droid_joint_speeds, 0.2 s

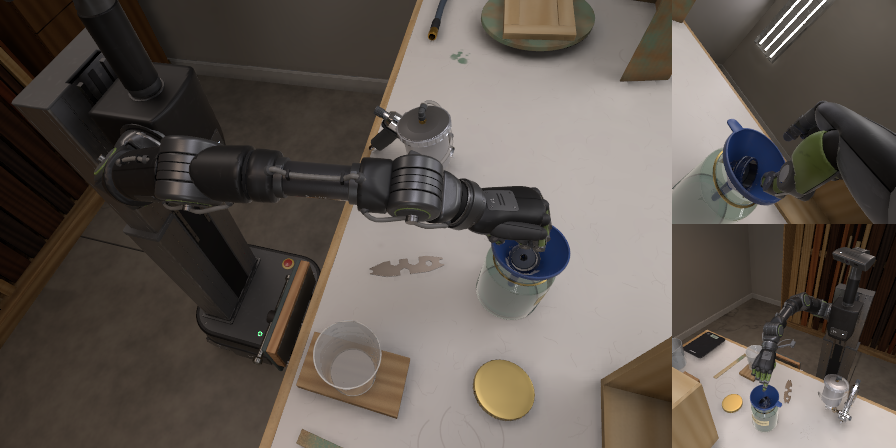R joints 126 14 27 44 -15 -32 -22, 737 -117 1125, 33 7 -94, 89 33 33, 33, tips 16 18 113, 17 83 113, 6 50 70, -12 46 64, -26 44 58. Torso joints 762. Camera 635 -498 1678, -25 50 -83, 95 29 -12

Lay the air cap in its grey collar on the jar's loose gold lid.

[-0.11, 0.10, 0.18, 0.02, -0.01, 0.13, -0.38, 0.74, 0.000, 0.017, 0.000, 0.000, -0.019, 0.004, 0.000, 0.000, 0.000, 0.000, 0.000, 0.000, 0.000, 0.000, 0.000, 0.000]
